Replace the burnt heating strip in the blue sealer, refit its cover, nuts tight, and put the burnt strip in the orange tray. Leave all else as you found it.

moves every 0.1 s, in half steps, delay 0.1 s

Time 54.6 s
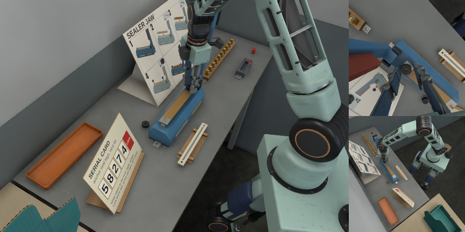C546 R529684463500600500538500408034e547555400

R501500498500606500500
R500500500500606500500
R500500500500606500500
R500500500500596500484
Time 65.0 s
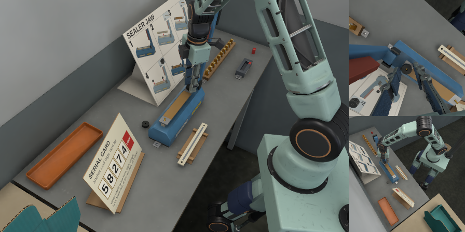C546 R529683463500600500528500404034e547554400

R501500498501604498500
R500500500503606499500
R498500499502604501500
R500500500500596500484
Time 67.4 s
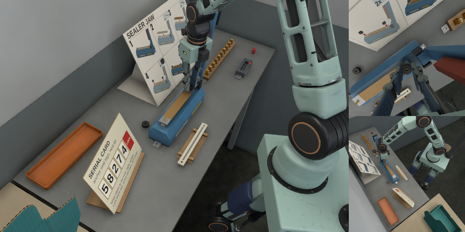C546 R529683463500600500570500572024e562552408

R499502497498396499500e535504520
R499502497498394499500
R499502497497392501500
R499502497497402501500
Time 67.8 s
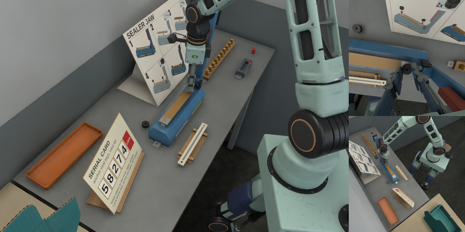C546 R529683463500600501497499600024e568553412

R498502499497440501500
hold
R498502499498498499500
hold
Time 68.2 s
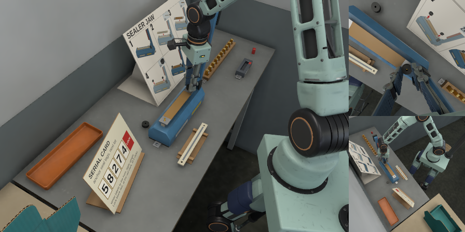C546 R529683463500600501461499592024e573553414

R498502499498502499510
hold
R500502500500510500500
R502500501500546500500
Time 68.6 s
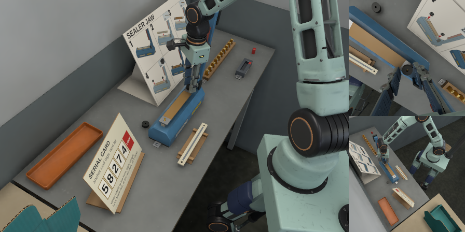C546 R529683463500600500462500592034e572553414

R502498501500584500500
R500500500500602500500
R500500500500606500500
R500500500502606501500
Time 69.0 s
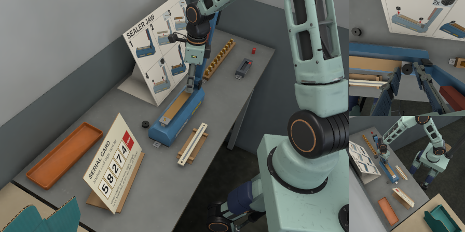C546 R529683463500600500524500597034e568553412

R500498500502604501500
R500498500500606500500
R500500500500606500500
R500502500500604500500
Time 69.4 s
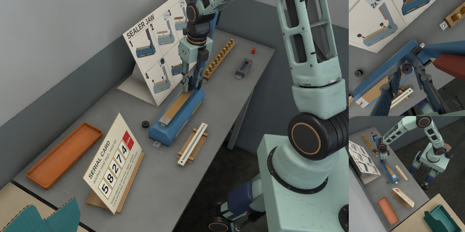C546 R529683463500600500586500550034e561552408

R500500500502604501500e478502487
R502498501502606501500
R503500499500606500500
R500500500500606500500
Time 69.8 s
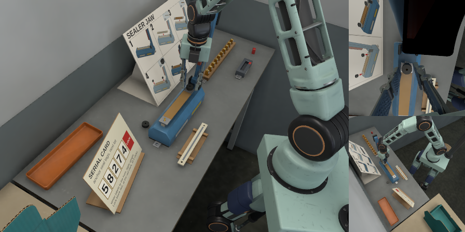C546 R530683463499600500596501473034e556552405

R497500501501604498500
R500500500501604498500
R500500500500604500500
R500500500502604501500
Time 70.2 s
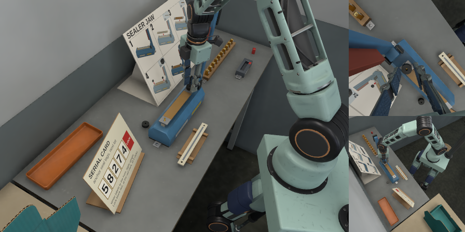C546 R529683463500600500548500412034e549554401

R500500500502608501500
R501500498500604500500
R500500500500604500500e473510487
R500500500500606500500
